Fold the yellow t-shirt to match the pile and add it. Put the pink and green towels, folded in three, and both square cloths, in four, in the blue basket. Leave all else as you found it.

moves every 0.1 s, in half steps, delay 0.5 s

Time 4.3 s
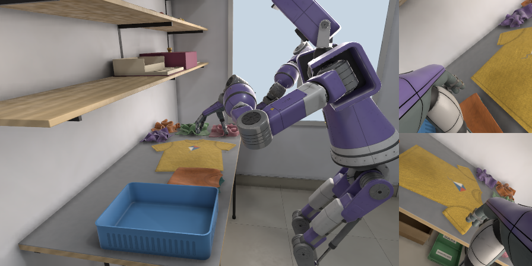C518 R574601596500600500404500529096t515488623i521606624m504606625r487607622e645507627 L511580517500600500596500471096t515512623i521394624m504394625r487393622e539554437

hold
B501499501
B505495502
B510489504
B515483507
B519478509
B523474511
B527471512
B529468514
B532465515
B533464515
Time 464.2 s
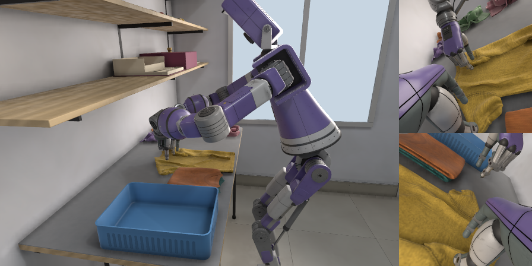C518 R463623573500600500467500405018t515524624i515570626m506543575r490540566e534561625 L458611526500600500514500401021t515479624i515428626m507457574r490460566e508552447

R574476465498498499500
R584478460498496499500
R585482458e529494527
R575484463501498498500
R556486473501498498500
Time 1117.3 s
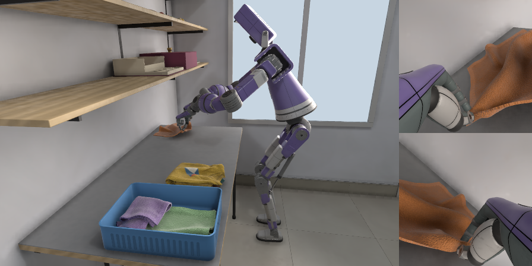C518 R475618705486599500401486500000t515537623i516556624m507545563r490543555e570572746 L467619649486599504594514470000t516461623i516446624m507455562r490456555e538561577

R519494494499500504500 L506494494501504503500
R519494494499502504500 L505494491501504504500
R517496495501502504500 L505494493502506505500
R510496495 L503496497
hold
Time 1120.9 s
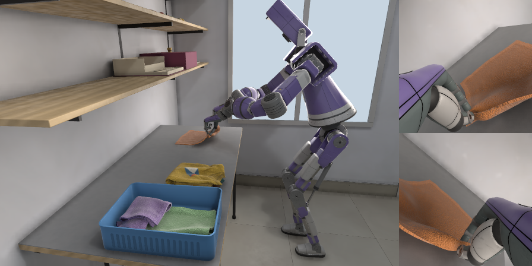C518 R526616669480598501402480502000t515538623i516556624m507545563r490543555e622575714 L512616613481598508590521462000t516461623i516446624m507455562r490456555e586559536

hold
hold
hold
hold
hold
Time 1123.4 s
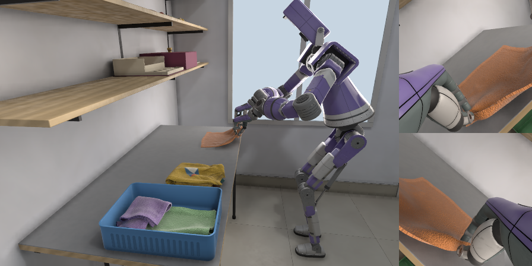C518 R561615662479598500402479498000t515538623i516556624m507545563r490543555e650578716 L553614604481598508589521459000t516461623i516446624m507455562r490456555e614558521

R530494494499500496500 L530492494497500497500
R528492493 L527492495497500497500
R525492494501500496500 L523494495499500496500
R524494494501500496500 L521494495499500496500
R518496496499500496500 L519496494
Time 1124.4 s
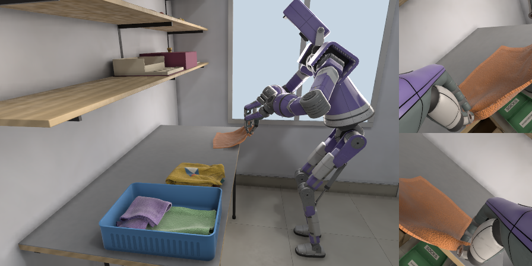C518 R577611659485599500401485498000t515538623i516556624m507545563r490543555e655577719 L568611601487599506590515459000t516461623i516446624m507455562r490456555e618554515

R506496494 L501498496
R513494488499500497500 L505494491499500497500
R518494485 L508492488
R518494485 L508494488499502497500
R517494487501500498500 L508496490
R517494487 L506494489499500497500
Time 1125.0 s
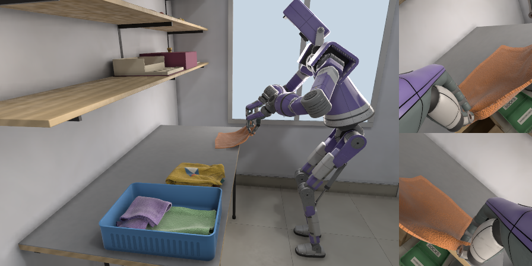C518 R579611658486599500401486498000t515538623i516556624m507545563r490543555e655578719 L570611600487599506590514459000t516461623i516446624m507455562r490456555e618553515

R517492487501500498500 L506494489
R515494488499500496500e492500497 L505492491499500497500
R500494494 L498494495497500497500
R485494499499500496500 L485496501497500497500
R475494504500500494500 L475496506497500497500
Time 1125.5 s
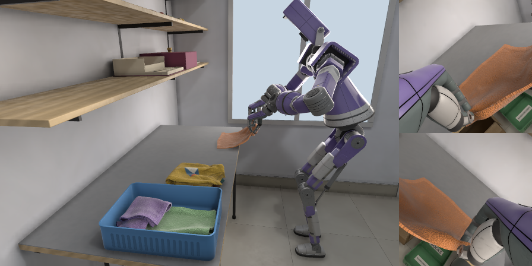C518 R583609655488599500401488498000t515537623i516556624m507545563r490543555e655579717 L572609598489599505590512458000t516461623i516446624m507455562r490456555e620550512

R473494505 L473494505499500496500
R470494506499500496500 L470492506499500496500
R470494506499500496500 L470492506498500495500
R470496506499500496500 L470496506
R470498506501500496500 L470498506497500497500
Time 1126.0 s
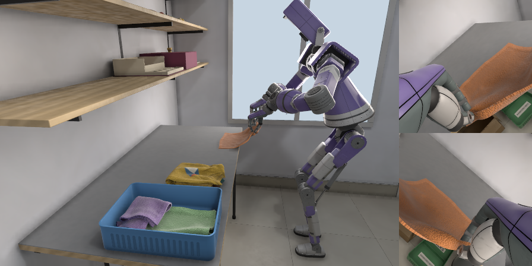C518 R584607653491600499400491498000t515537623i516556624m507545563r490543555e652579716 L571608596492600503590509458000t516461623i516446624m507455562r490456555e618549513

R468500506501500496500 L470500506498500495500
R468504506499500496500 L468504508498500495500
R468510506500500494500 L466510507498500495500
R466512507500500494500 L468514508498500495500e478502520
R466514507500500494500 L468514508498500495500
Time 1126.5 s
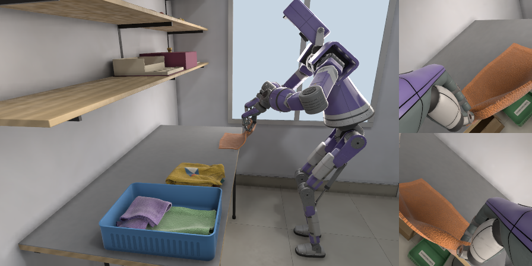C518 R576606654496600499400496498000t515537623i516556624m507545563r490543555e646577714 L563606598496600502591504458000t516461623i516446624m507455562r490456555e614550517

R468514506499500496500i501492498 L468514506
R475514506499500496500 L475514506498500495500
R481510506499500496500t501508497 L480510503498500495500
R489504502t501510497i501492497
L497502501
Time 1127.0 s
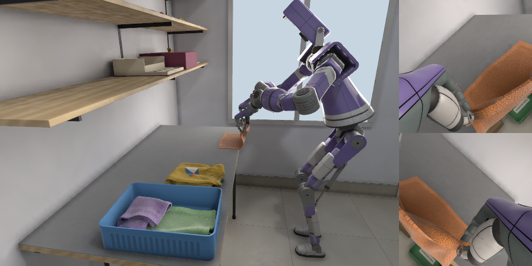C518 R567608656501600500400501498000t515537623i516556624m507545563r490543555e640576711 L554609600501600499591499458000t516461623i516446624m507455562r490456555e608551522

hold
L500500500
hold
hold
hold
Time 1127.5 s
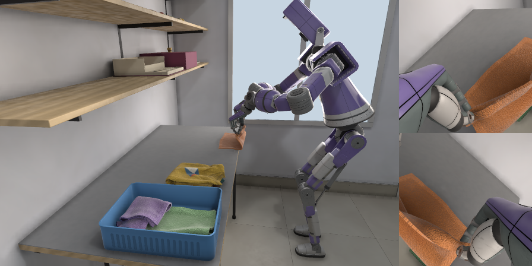C518 R562611657505600500400505498000t515536624i516555624m507545563r490543555e638575710 L549611601505600498590495458000t516461623i516446624m507455562r490456555e605553525

hold
hold
hold
hold
R490508503501500496500e488492498 L491508501499500496500
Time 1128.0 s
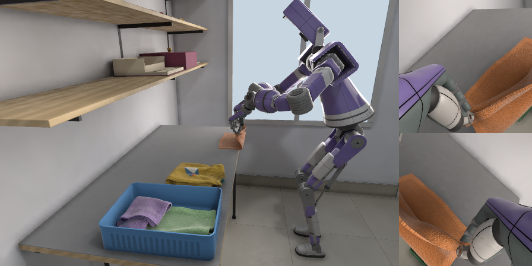C518 R562611657505600500400505498000t515537624i516555624m507545563r490543555e638575710 L549611601504600498590495458000t516461623i516446624m507455562r490456555e605553525

R480518503501500492500 L482518502498500493500
R473524505501500492500 L474522501496500492500
R471526504501500492500 L472524501496498492500
R473526505501500492500 L471526503496498494500
R475526506501500492500 L474528501496500494500
R477526505500500494500 L478526503498500495500
R480528503499500496500 L480526501499500496500
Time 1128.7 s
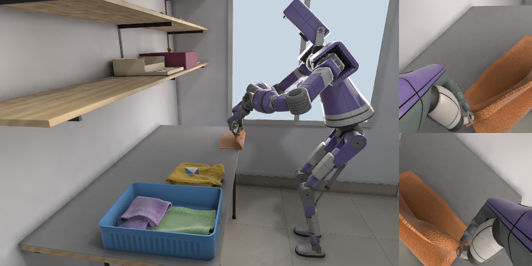C518 R559614658509600500400509498000t515537624i516555624m507545563r490543555e635574708 L546614601509600496590491458000t516461623i516446624m507455562r490456555e603554528

R484530503499500496500 L482530502499500497500
R484530503 L484532503497500497500
R484530503501500496500 L484530503498500495500
R486528503501500496500 L485528501498500495500
R489522502499500496500 L489524500
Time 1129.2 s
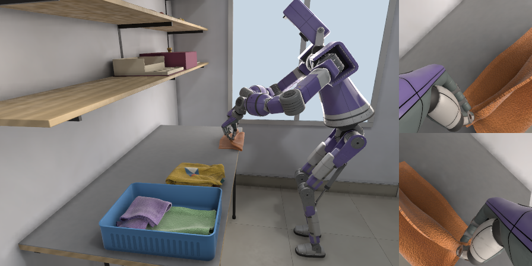C518 R553621659516599501401516498000t515537624i516555624m507545563r490543555e630574704 L540621601514599494590484459000t516461623i516446624m507455562r490456555e600556535

R491518501 L491518501499500497500
R496510501501500498500 L496510501
hold
hold
R500500500 L500500500
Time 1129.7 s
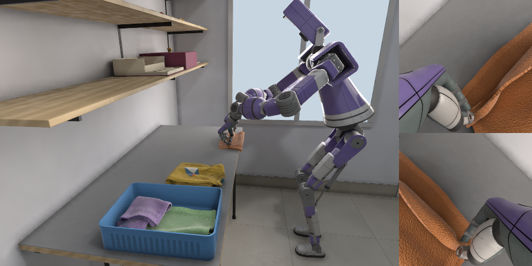C518 R549629660520598501402520498000t515536624i516555624m507545563r490543555e628574699 L536629601518598492589480459000t516461623i516446624m507455562r490456555e598559541

hold
Lt500492497
R496500499499500504500t501507498i501495499m500500502r500499502 L497500501501500503500t500494498i501505498m500500502r500501502
R494500500500500506500t500500499i500502500m500500504r500499505 L495500502502500505500t500501500i500498500m500501507r500501505
R494500500499500508500t500495500i499507501m500499509r500496507 L493500502502500507500t500507501i499492501m500500507r500503507
R492500499499500508500t500496501i499506501r500498508 L492500504504500508500t499506501m499501509r500501506
R489498500499500508500t500491501i499510501 L490500505504500508500t499512501i498489501r500501505
R489498500499500508500t500496500i499504500m499500502 L490500505504500508500t499507501i499496501r500501504
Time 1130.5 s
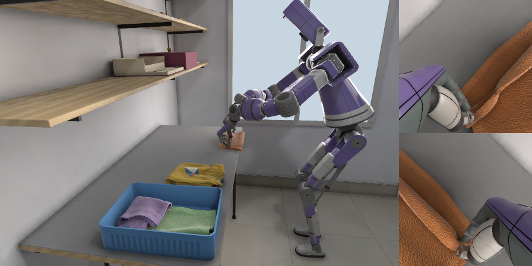C518 R548630660521598501402521498000t515536624i516555624m507545563r490543555e627574698 L535630602519598492589479459000t516462623i516446624m507455562r490456555e597560542

R489500500499500508500t500493500i500507500m499500502 L490500505504500508500t500512500i500493500
R489500500499500508500t500499500i500501500 L490498503504500508500t500506500i500499500
R489500500501500509500t500494500i500506500m500500501r500500501 L490498503504500508500t500511499i500493500
R492500499501500509500t500498500i499502500 L492500504504500508500t500505499i500497500
R492500499499500508500t500493500i500507500 L492500504504500508500t500509499i500492500
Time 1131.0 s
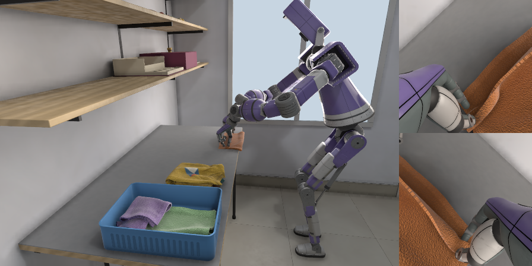C518 R546630660514599500401514498009t515530625i515564626m507544572r490540565e629575699 L533630603512599494590486458009t515471625i515436625m506457574r490459564e598560541

R494500500499500508500t500498500i500502500 L495500502504500508500t500504500i500497500
R496500501499500508500t500494500i500507500 L495500502504500508500t500506500i499492500
R498500499499500508500t500490500i500510500 L497500501502500507500t500506501i499490500
Rt500489500i499511500 Lt500506501
Ri500507500 Lt500505500
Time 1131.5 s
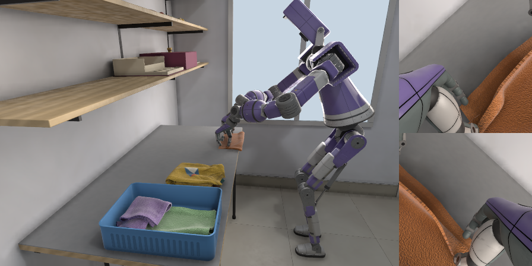C518 R543630660506600500400506498018t515524624i515570625m506544574r490540566e629576699 L530630604506600498591494458024t515482624i516430625m506457574r490460566e599561541

Rt500496500i500503500
hold
Lt500499500
Lt500498500
hold
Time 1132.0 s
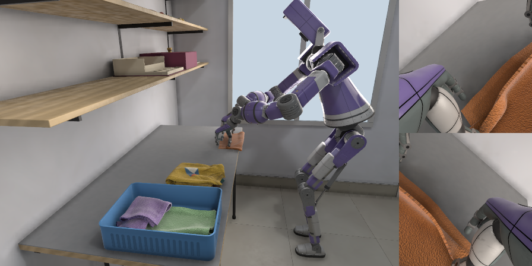C518 R542630660500600499400500498036t515512624i515582626m506544574r490540566e631577699 L529630604500600499591499458040t515492625i515417626m506457574r490460566e600562540

hold
hold
R500494500 L497498501e496492499
R500490500 L493494502
R499486502 L491490501
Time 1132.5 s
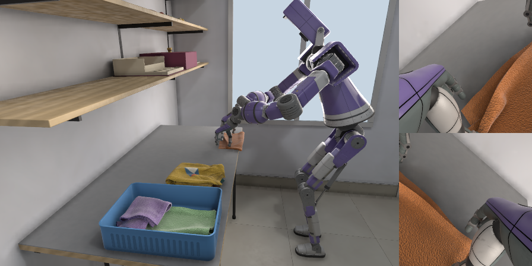C518 R542630660500600499400500498039t515509624i515584626m506544574r490540566e631577699 L529630604500600499591499458040t515492624i515416625m506457574r490460566e600562540

R500486500 L490492503
R500482500 L484494503
R501480503499498502500e497492514 L479496505
R502478505 L476496506
R504476506501498503500 L476496508
R506474506 L477496505
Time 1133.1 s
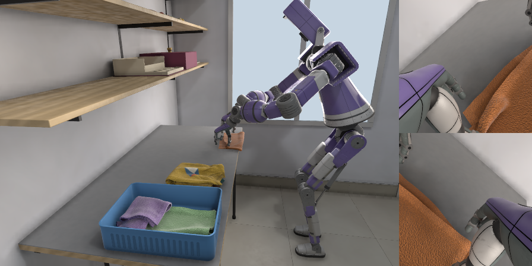C518 R542628660500600500400500498039t515509624i515584626m506544574r490540566e631576700 L528628605500600499591499458040t515491624i515416625m506457574r490460566e599561541

R507474509 L482494502
R507474511499500502500 L494486498503502503500
R507472511499498502500 L505476491504504506500
R507472509499498502500 L512464483502504505500
R507474509501498503500 L515456482502504505500
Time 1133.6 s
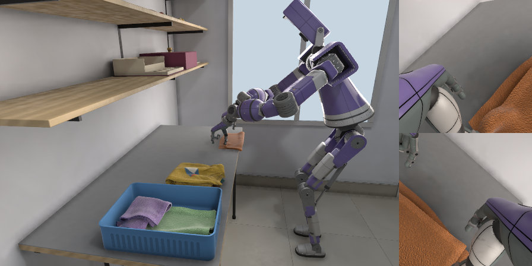C518 R543622661498600500400498497039t515509624i515584626m506544574r490540566e631574704 L522627606501600499591499458040t515491624i514416625m506457574r490460566e596560545

R507478509 L515450482504504506500
R506480508499498502500 L517452481504506506500
R504482508 L515456482502506505500
R504486506499500502500 L513466488502504505500
L506480494
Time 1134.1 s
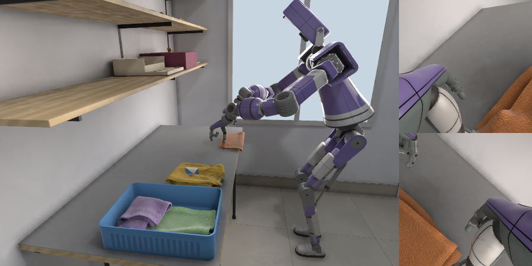C518 R544615663497600500400497496039t515509625i515584626m506544574r490540566e633573708 L522621604497600501590503456040t515491624i514416625m506457574r490460566e597558539

R500498500 Le500490494
hold
hold
B501500500
B510500500
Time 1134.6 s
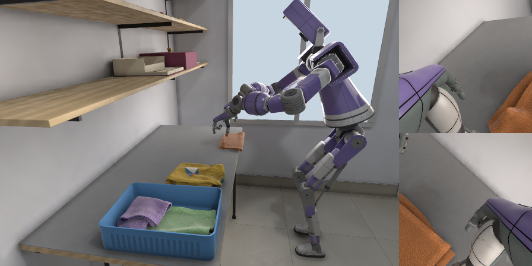C518 R546610665495600499400495495039t515509625i515584626m506544574r490540566e634572710 L526610600492600504587509452040t515491624i514416625m506457574r490460566e601554531

B525501500
B539502500
B546503500
B542502500
B529501500
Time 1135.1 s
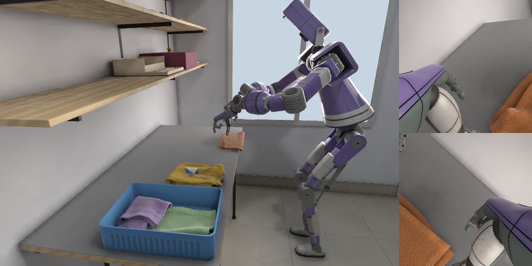C518 R545610665495600499400495495039t515509625i515584626m506544574r490540566e632572711 L526610600492600505587509452040t515491624i514416625m506457574r490460566e599553531

hold
hold
hold
hold
hold
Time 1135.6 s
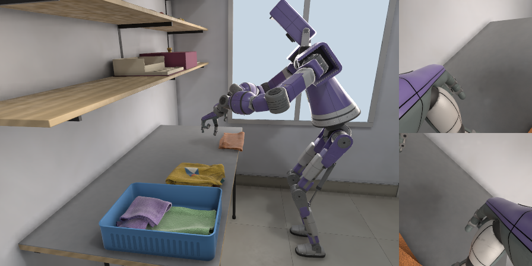C518 R525611669495600499400495495039t515509625i515584626m506544574r490540566e613572714 L505611603492600505587509452040t515491624i514416625m506457574r490460566e579553534

hold
hold
R503500499500498500500 L503498497
R505502498500486500500 L509498486500504500500
R510504495500474500500t500502500 L518498474500508500500
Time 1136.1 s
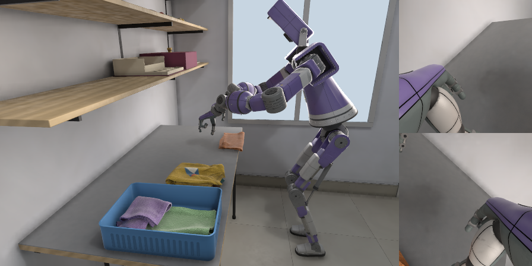C518 R525610669495600499400495495039t515509625i515584626m506544574r490540566e613572714 L505610604492600505587509452040t515491624i514416625m506457574r490460566e580553534

R516504491500470500500t500501500 L524496468502512501500
R519506490499470502500 L524496468502512501500
R520508490499468502500i500499500 L523496466500510500500
R521508488498468499500i500501500 L524496468500510500500
R523506489498468499500t500504500i500496500m500500499r500500499 L525496466500512500500
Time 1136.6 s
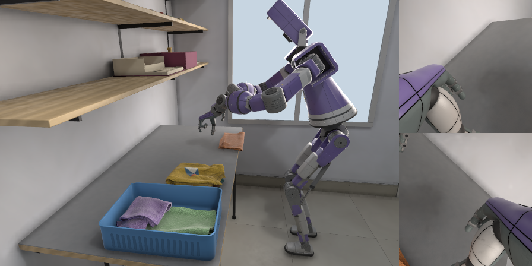C518 R525610668495600499401495488039t515509624i515584626m506544574r490540566e614571716 L506610602492600505586509451040t515491624i514416625m506457574r490460566e581552531

R524506487500468500500t500501500i500499500m500500501r500501500 L525498466502512501500
R524506487500468500500t500504500i500496500m500500499r500500499 L524498468502510501500
R524506485500468500500t501500500i500499500m500500501r500500501 L524496468500510500500
R526508488500468500500t500499500i500501500 L522496468500512500500
R526510488500468500500i500501500 L523496466502512501500
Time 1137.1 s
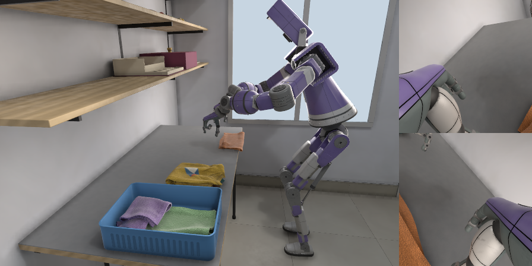C518 R530612665495600497409494460038t515510624i515584626m506544574r490540566e616569720 L513608593492599506581510442040t515491624i515416625m506457574r490460566e588547522

R524510487498468499500 L523496466502510501500
R522510487498468499500t500501500r500500499 L525496466500510500500
R521510488500468500500t500501500 L524496468500512500500
R520510490500468500500i500499500 L524496468500512500500
R518510492500468500500 L522496468500510500500
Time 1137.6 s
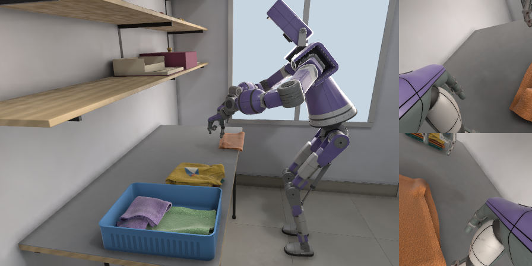C518 R537614662495600496424494435035t515512625i515581626m506544575r490540567e618567723 L519608584492599508574511434040t515491624i515416625m506457574r490460566e594542515

R516512491500468500500 L522496468500510500500
R513512492500468500500 L524498468502512501500
R511514493500468500500i500499500 L524498468502512501500
R508514496500470500500t500501500 L522496468500510500500
R505516498500472500500 L522496468500510500500
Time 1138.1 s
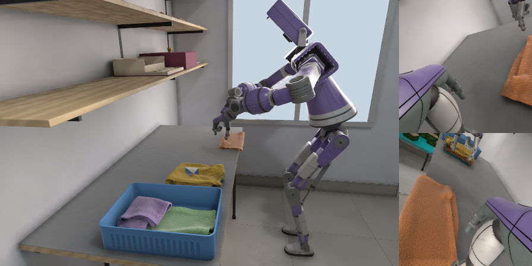C518 R543616659496600494447493416035t515512625i515581626m506544575r490540566e617566723 L526606576492599509567512427040t515491624i514416625m506457574r490460566e601536510

R503522499500482500500 L522496468500512500500
R500528500500492500500e493502491 L525496466500512500500
R500528500 L525496466502512501500
R499526502 L522498469502510501500
R500518500 L513498481500506500500
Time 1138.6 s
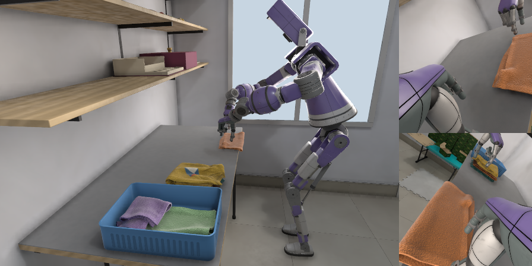C518 R546620657498600493473493404034t515513625i515580626m506544575r490540566e614567720 L532605567492599510560513421040t515491624i514416625m506457574r490460566e607531506

R500506500
L500500500
hold
R500502500
R500506500
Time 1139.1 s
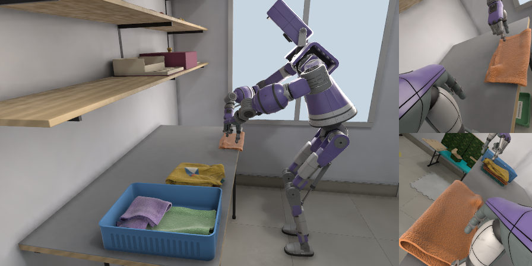C518 R546627657498600493479493402034t515513625i515580626m506544575r490540566e613568718 L538604559493599512552514416040t515491624i514416625m506457574r490460566e612527504

R500512500
R500516500
R500516500
R498516499
R498514499
R500510500
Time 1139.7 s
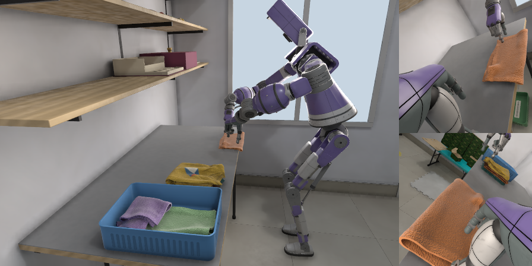C518 R546628657498600493479493402034t515513625i515580626m506544575r490540566e613569718 L538604558493599512551514415040t515491624i514416625m506457574r490460566e611527504

hold
Rt500502500i500498500
R500504500t500506499i500494499m500500499
Rt501513498i501487498m500500497r500500497
Rt501519497i502482497
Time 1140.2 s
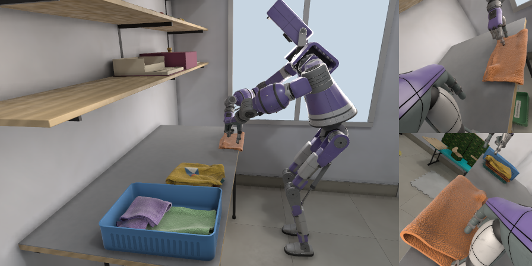C518 R546632657498600493479493402034t515513625i515580626m506544575r490540566e613570716 L538604558493599512551514415040t515491624i514416625m506457574r490460566e611527504

R501502498t501517497i502485497m500500497r500500497
Rt500510499i500491499m500500497r500500497
Rt500503500i500497500
R500500500t499497501i499502501m500500499r500500499
R499500497t499492502i499508502m500500502r500500503
Rt499488502i499511502r500500505
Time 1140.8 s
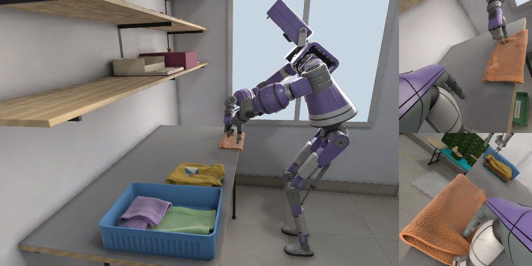C518 R546632657498600493479493402013t516526623i516566624m506544572r490540563e613570716 L538604558493599512551514415040t515491624i514416625m506457574r490460566e611527504

Rt500489502i499511502m500500502
Rt500491501i499509501m500500502
Rm500500502
Rt500495501i499504500m500500502
Rt500500501i500501500
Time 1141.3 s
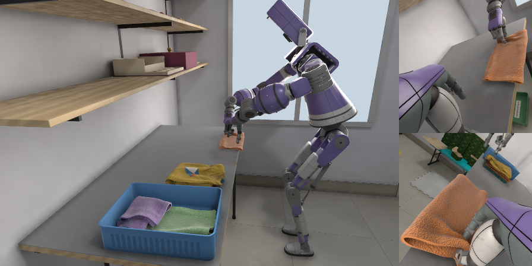C518 R546632656498600493479493402012t515528623i516566624m506543570r490540562e613570716 L538604558493599512551514415040t515491624i514416625m506457574r490460566e611527504

Rt500508499i500492499
Rt501515497i502486497m500500497r500500497
Rt501519496i502482496
Rt501515497i502486497m500500497r500500497
Rt500508498m500500497r500500497
R499500497t500504499m500500497
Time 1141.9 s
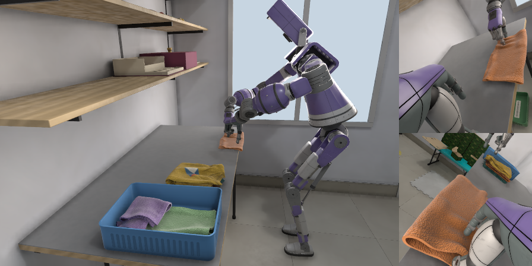C518 R546632656498600493479493402024t515520625i515575626m506543574r490540566e613570716 L538604558493599512551514415040t515491624i514416625m506457574r490460566e611527504

Rt500501500i499499500m500500497r500500497
Rt500500501i499501501m500500497r500501497
Rt500499501i499502501
R501500498t500498501i500502501m500500501r500500501
Rt499496502i499504502m500500508r500499508
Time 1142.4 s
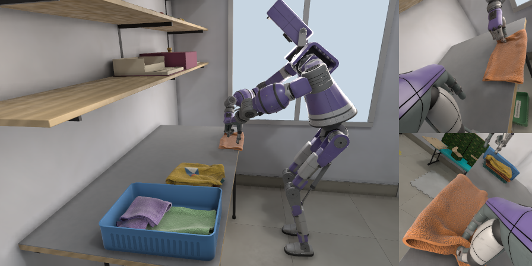C518 R546632656498600493479493402000t516536622i517559623m506543569r490540561e613570716 L538604558493599512551514415040t515491624i514416625m506457574r490460566e611527504

R499502497t500501500i500501501r500499507
Rt500508498i500495499m500500503r500500502
Rt501510498i501493498m500500497r500500497
Rt501509498i501493498
Rt501512496i501489496m500500497r500500497
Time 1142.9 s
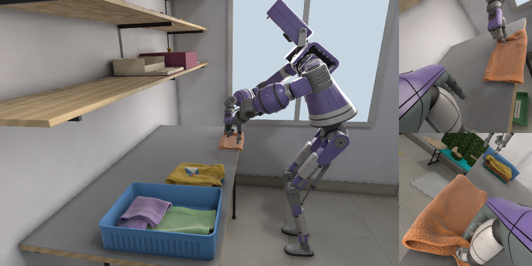C518 R546632656498600493479493402003t515534623i516561624m506543567r490541559e613570716 L538604558493599512551514415040t515491624i514416625m506457574r490460566e611527504

R501500498t501511496i501491497m500500497r500500497
Rt501508497i501494498m500500497
Rt501506498i501495499m500500497r500501497
Ri501496499m500500497
Rt501505498m500500497r500501498
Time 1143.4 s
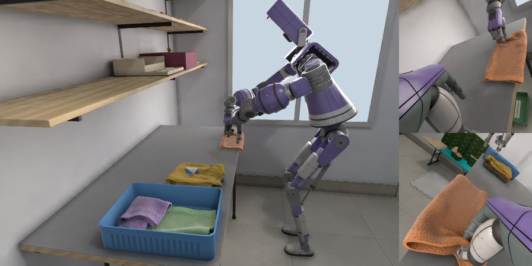C518 R546632656498600493479493402000t515537624i516559624m507543570r490540562e613570715 L538604558493599512551514415040t515491624i514416625m506457574r490460566e611527504

Rt501505499i500497499m500501498r500501499
Rt501503500i500499500r500502500
R500502500m500501501r500501501
Rt500503499m500500502
R501502498t500502499i500499500m500500503r500499502
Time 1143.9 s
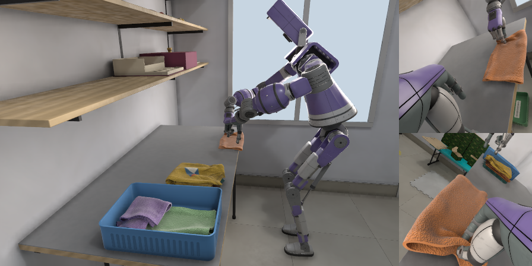C518 R546632655498600493479493402000t515537623i516559624m507543565r490541558e613570715 L538604558493599512551514415040t515491624i514416625m506457574r490460566e611527504

Rt500501500m500500503r500499502
Ri499500500m500500503r500499503
Rt500501500m500499503r500499503
Ri500501500m499499503r500499503
hold
Rt501506498i501496499m500500502
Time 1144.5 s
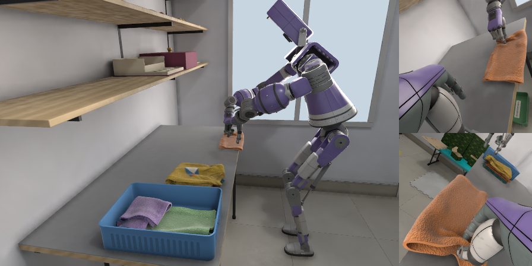C518 R546632655498600493479493402001t515536624i516559625m507544567r490542559e613570715 L538604558493599512551514415040t515491624i514416625m506457574r490460566e611527504

Rt502512496i502489497m500501499r500501499
Rt503519493i503482494m500500497r500501497
Rt502518493
Rm500500497r500500497
Rt502519493m500500497r500501497
R500498500i502484494m500500497
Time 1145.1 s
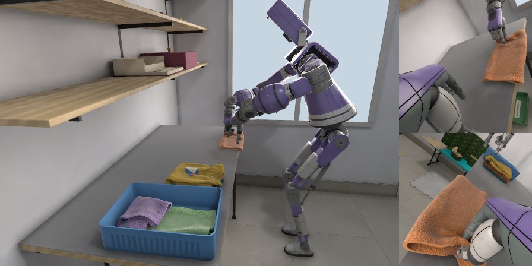C518 R546632655498600493479493402000t515537624i516560625m506543571r490540563e613570715 L538604558493599512551514415040t515491624i514416625m506457574r490460566e611527504

R500490500m500500497r500501498
R500484500m500501498r500501498
R500480500i502484493
R499476497m500501499
R496472492503500499500
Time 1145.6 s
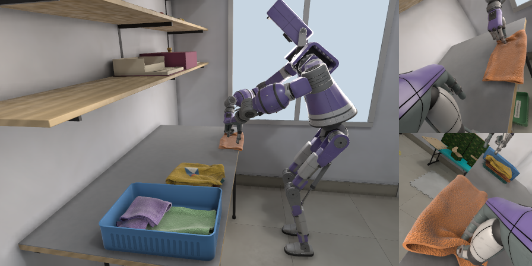C518 R546632655498600493479493402000t515537624i517557624m506544566r490542558e613570715 L538604558493599512551514415040t515491624i515416625m506457574r490460566e611527504

R496470488505500498500
R496468482505500498500
R495466479504500499500
R497468478504500499500
R497470480504500499500
